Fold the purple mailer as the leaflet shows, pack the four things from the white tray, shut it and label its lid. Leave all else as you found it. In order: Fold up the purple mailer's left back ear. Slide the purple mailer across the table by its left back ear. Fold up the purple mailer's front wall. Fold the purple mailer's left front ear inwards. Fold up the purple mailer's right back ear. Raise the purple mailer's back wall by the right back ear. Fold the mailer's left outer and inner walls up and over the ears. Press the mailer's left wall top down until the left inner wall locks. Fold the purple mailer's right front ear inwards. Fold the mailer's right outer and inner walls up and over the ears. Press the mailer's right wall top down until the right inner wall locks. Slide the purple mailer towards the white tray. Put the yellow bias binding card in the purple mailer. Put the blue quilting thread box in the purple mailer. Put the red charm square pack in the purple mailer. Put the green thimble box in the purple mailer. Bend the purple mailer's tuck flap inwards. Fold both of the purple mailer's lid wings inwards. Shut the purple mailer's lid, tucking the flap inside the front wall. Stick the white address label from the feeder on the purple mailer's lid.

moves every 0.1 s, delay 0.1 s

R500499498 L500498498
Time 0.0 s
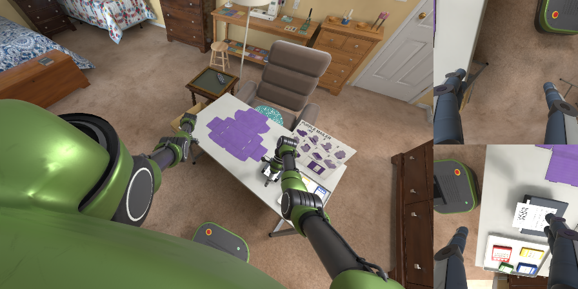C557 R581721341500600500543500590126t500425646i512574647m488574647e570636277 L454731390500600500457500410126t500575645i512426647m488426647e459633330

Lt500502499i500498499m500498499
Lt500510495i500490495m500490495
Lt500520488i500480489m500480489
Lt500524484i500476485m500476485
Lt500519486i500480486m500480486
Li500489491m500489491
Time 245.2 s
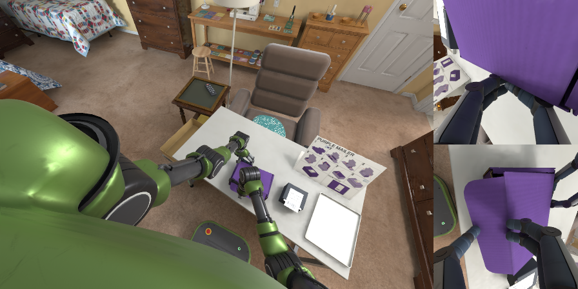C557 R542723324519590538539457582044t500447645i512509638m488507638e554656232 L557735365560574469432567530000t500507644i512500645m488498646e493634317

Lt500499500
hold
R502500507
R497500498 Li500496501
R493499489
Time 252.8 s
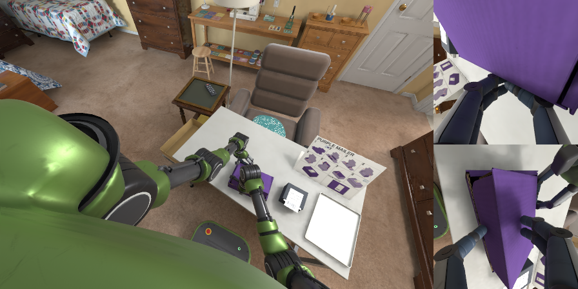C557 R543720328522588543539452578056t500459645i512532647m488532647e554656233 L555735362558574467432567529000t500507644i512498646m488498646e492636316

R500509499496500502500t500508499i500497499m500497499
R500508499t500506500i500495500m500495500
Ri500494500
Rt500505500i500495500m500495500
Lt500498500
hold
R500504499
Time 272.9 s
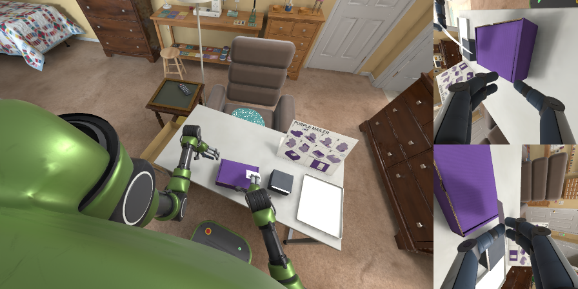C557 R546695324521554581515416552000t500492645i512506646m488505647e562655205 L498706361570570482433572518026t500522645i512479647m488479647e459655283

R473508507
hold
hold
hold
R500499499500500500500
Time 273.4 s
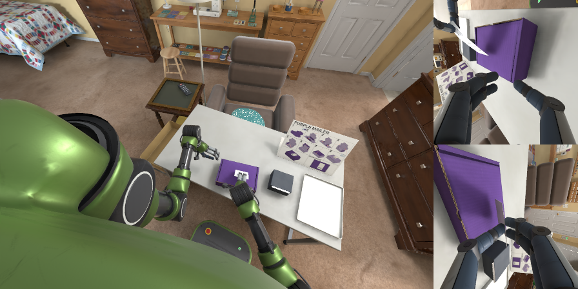C557 R534699327521557579515418555000t500492645i512506646m488506647e560656214 L498706361570569482433572518026t500522645i512479647m488479647e460655282

hold
hold
R504512513504500499500
R508523525508500498500
R508531524506500498500
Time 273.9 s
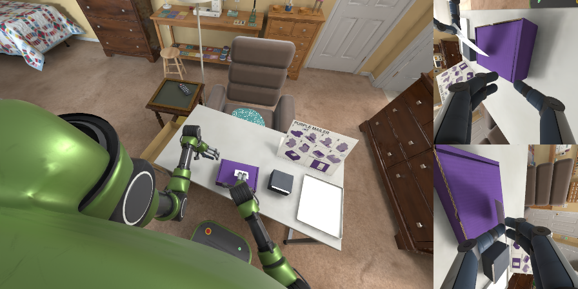C557 R534699328521557580514417555000t500492645i512506646m488506647e560656214 L498706361570569482433572518026t500522645i512479647m488479647e460655282

R505531514500500500500
R501527501494500502500
R499523493491500503500 L503500498
R498521488490500503500 L515502494500500499500
R498520487490500502500 L530504489499500498500
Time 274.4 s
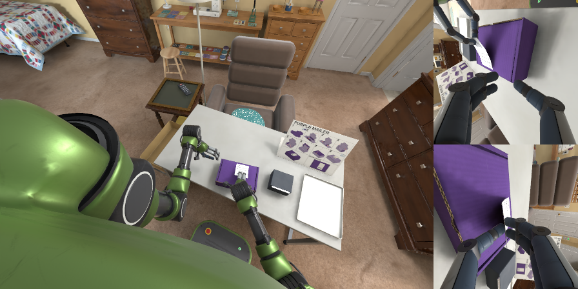C557 R536712333521558579515418556000t500492645i512506646m488506647e558656219 L499706361570569482433572518026t500522645i512479647m488479647e460655282

R498515491493500502500 L542506485
L545506484499500497500
L534504488
L519502493
hold
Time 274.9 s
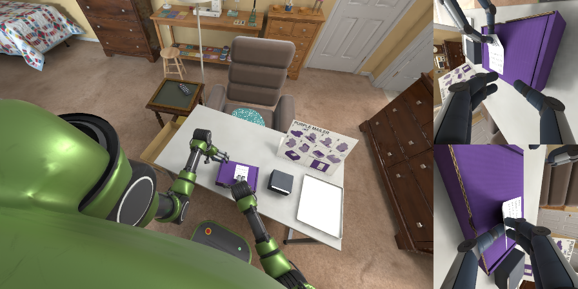C557 R535717331520564574517423562000t500492645i512505646m488506647e557656220 L513709356572567481435574517026t500522645i512479647m488479647e461656281

hold
hold
hold
hold
L518502493500500499500
L536504488500500498500
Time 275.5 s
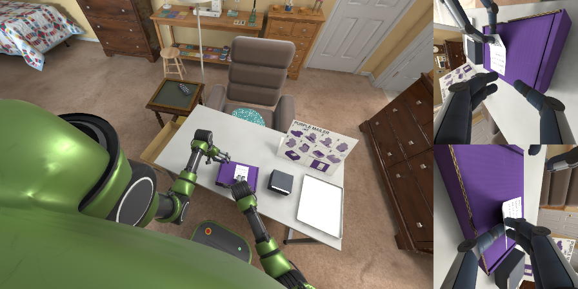C557 R535717331520564574517423562000t500492645i512505646m488506647e557656220 L514709356572567481435574517026t500522645i512479647m488479647e461656281

L550506483
L555507482500500497500
L557511482
L555515483
L541517488
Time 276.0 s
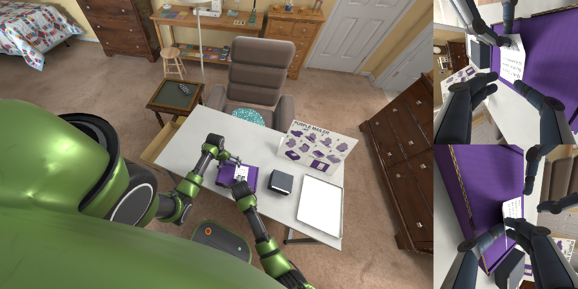C557 R535717331520564574517423562000t500492645i512505646m488506647e557656220 L532712351574565481437576517026t500522645i512479647m488479647e464655281

L523518492
L509516496
L502513498
L500510499t500503501
Lt500506503
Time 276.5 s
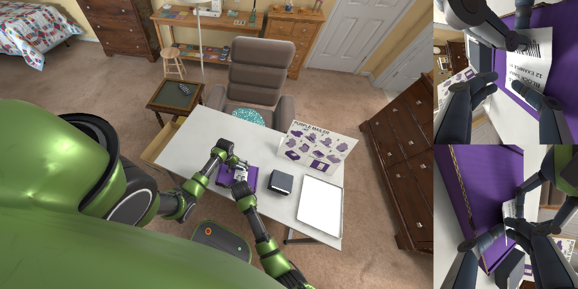C557 R535717331520564574517423562000t500492645i512505646m488506647e557656220 L542718348574564481438577517021t500517643i512479647m488479647e467655283

L500505499499500500500t500509504
Lt500511504
Lt500514504
Lt500515504
L501504498t500517504
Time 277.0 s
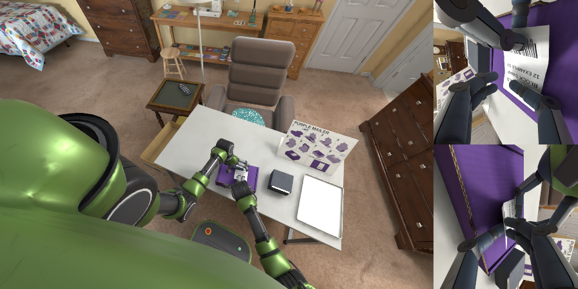C557 R536717331520564574517423562000t500492645i512506646m488506647e558656221 L542719349574564481438576517018t500514643i512479647m488479647e467655284

Lt500518505
Rt500502499i500498499m500498499 Lt500520505
Rt500501500i500499500m500499500 Lt500521505
R500499498t500498500i500502500m500502500 Lt500522505
R500498497t500497500i500503500m500503500 Lt500523504
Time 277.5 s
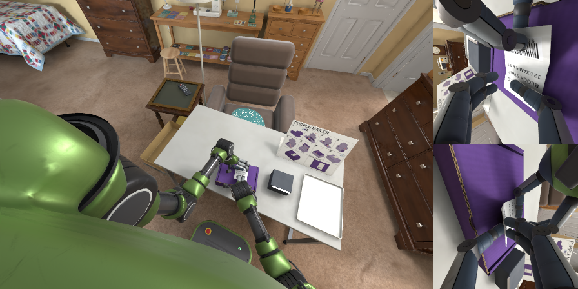C557 R536717331520564574517423562000t500491645i512506646m488506647e558656221 L542718349574564481438577517020t500516644i512479647m488479647e467655284

R499497494t500496500i500504500m500505500 Lt500524504
R498498491t500492500i500508500m500510500 L500507498t500525504
R497498486t500491499i500508500 Lt500525504
R495498480t500492499 Lt500527504
R494498474t500494499i500504501 L500507499t500528504
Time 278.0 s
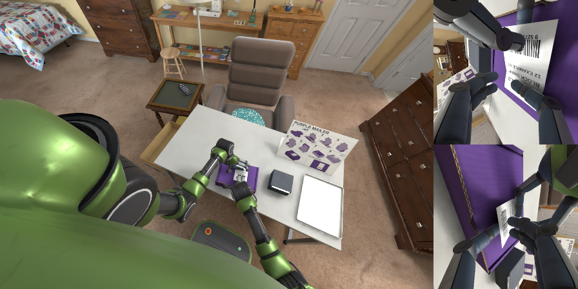C557 R535716330520564574517423562013t500483646i512513646m488514647e558656219 L542718348574564480438577516021t500517644i512479647m488479647e467655284

R493498469t500496499 Lt500529505
R492493466497499500500 Lt500530505
R492486467493499501500 Lt500531505
R493483473492500502500t500498499 Lt500532504
R496487486494500502500t500500499 Lt500532504
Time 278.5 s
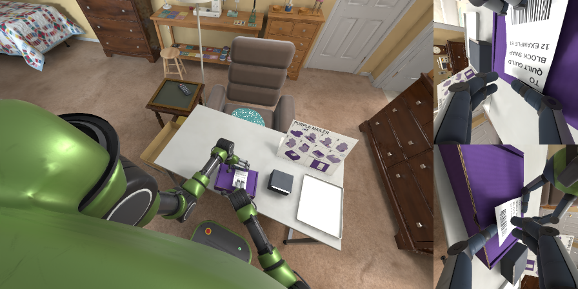C557 R533715320519565573516424563022t500478645i512517647m488517647e561656213 L543718349574564481438577516022t500518645i512479647m488479647e467655284

R498494495 Lt500532503
Rt500502500 Lt500533503
hold
Rt500502501 Lt500534503
Rt500502501
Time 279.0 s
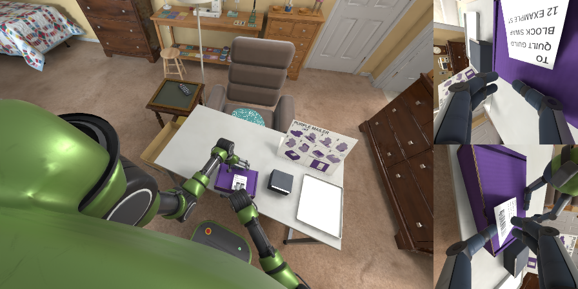C557 R531711316518569570518428567021t500479645i512517647m488517647e562656212 L543717349574564481438577517023t500519645i512479647m488479647e467655285

Lt500535503
R500500502 Lt500535502
R500501503t500501500
Rt500501500
hold
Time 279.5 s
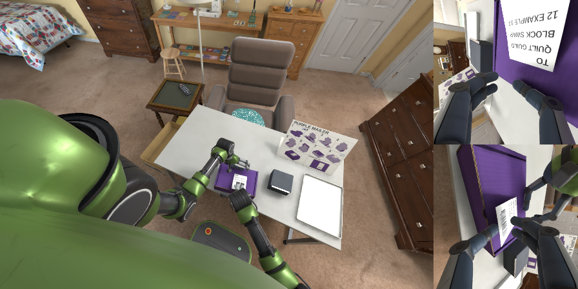C557 R531712317518569570518428567019t500481646i512517647m488517647e562656213 L543717349575564481438577517024t500520645i512479647m488479647e467655285

R500500502
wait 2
L497504498
L497497498
L497491498
R500500501 L496488498500500501500
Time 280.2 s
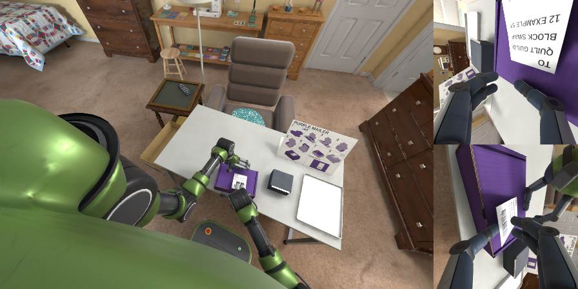C557 R531712317518569570518428567018t500481645i512517647m488517647e561656213 L543716349574564481438577517029t500525646i512479647m488479647e467655285

R500500502 L496489493501500505500t500523501
R501501505t500499500 L496491487502501509500t500516501
R503501507 L497495482503501513500t500509501
R503501509 L497498481503501514500t500501500
R504501510 L498499486502500511500t500494500
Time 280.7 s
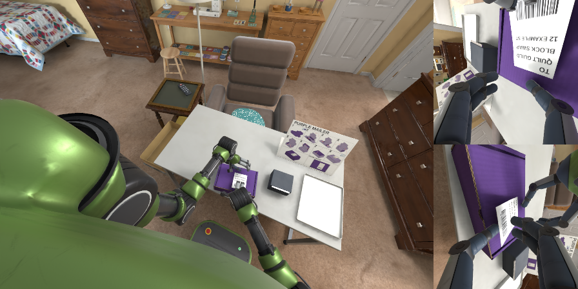C557 R532712318518570569518428567019t500481646i512517647m488517647e561656213 L542712346569570482432571519049t500545648i512479647m488479647e466655281

R503501510 L498499492t500489500
R503501510 Lt500482498
R503501509 Lt500483497
Lt500487497
hold
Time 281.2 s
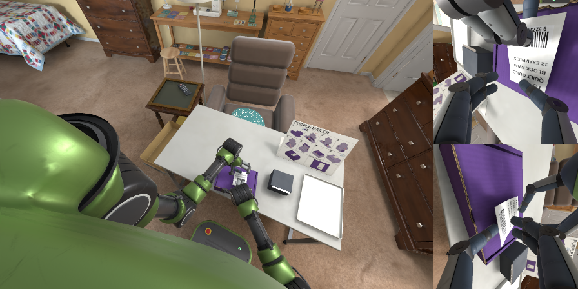C557 R533712322518570569518428567019t500481645i512517647m488517647e559656216 L541712342562577483426564520036t500532648i512479647m488479647e466655280

hold
hold
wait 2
R499500498 L501500499
R499500497
hold
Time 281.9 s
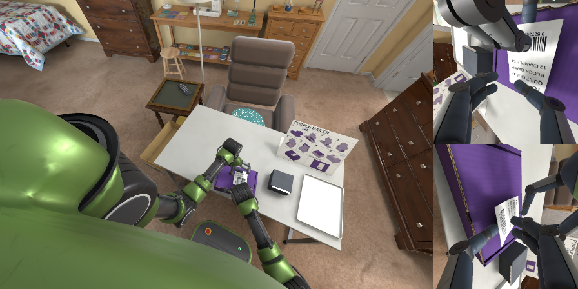C557 R533712323518570570518428567019t500481645i512517647m488517647e559656216 L541712342562577483426564520026t500523645i512479647m488479647e466655280

Rt500501500 L500500499
hold
hold
L499506498501500501500
L498512496
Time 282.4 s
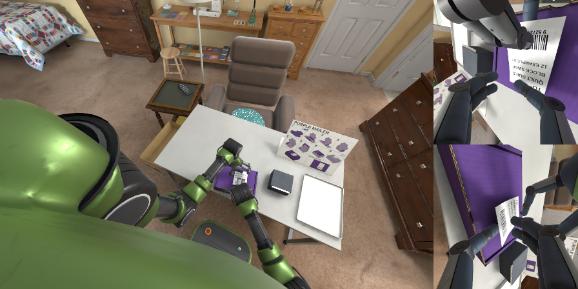C557 R533712322518570570518428567018t500481645i512517647m488517647e559656216 L542712342562577483426564520026t500523645i512479647m488479647e467655280

Rt500499500 L498516496
L499516497500500501500
L499514498
L500511499
L500508499t500501501
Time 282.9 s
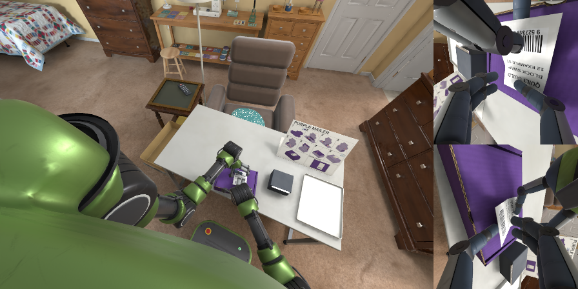C557 R533712322518570570518428567019t500481646i512517647m488517647e559656216 L541717341561578483425563520025t500521645i512479647m488479647e467655280

Lt500504502
R500501498
R500503497 Lt500508503
R499505496 Lt500510503
R499506494 Lt500511504
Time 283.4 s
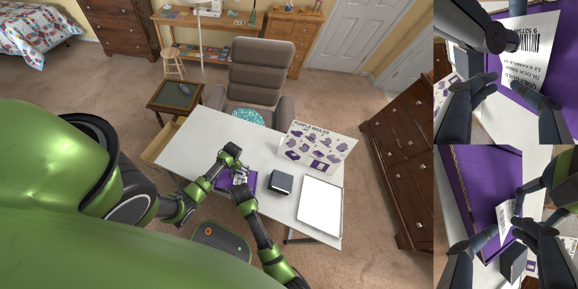C557 R534713322518569570518428567019t500480646i512517647m488517647e559656216 L541719342561578484425563520020t500516643i512479647m488479647e467655280

R498505493 Lt500512504
R498504492 Lt500513504
Rt500501500 Lt500514504
R499501494 Lt500516504
Rt500501500 Lt500517505
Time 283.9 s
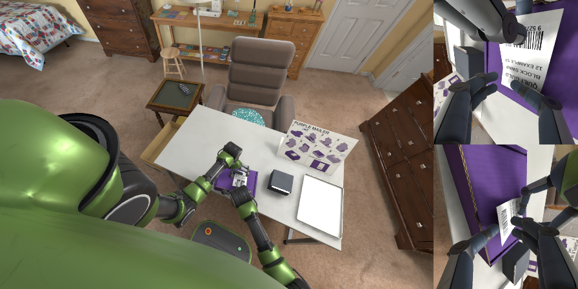C557 R533715320518569570518428567019t500481646i512517647m488517647e560656215 L541718341561578484425563520020t500517644i512479647m488479647e467655280

Lt500517504
L500505499t500518504
Lt500518504
Lt500519504
Lt500520504
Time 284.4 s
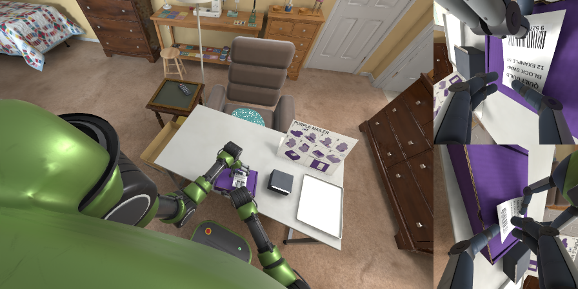C557 R533715320518569570518428567018t500482646i512517647m488517647e560656215 L541718342561578484425563520022t500518645i512479647m488479647e467655281

R500500501
R500500502 Lt500521504
Lt500522504
hold
Lt500523504
Lt500523504
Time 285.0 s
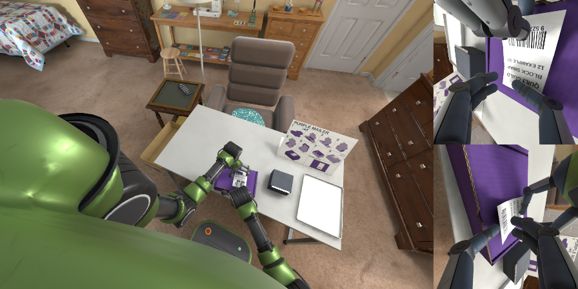C557 R533715321518569570518428567018t500482646i512517647m488517647e560656215 L541718342561578484425563520023t500519645i512479647m488479647e467655281

Lt500524504
R500500499 Lt500524504
R500501498 Lt500525504
R499501497
R499502496 Lt500526503
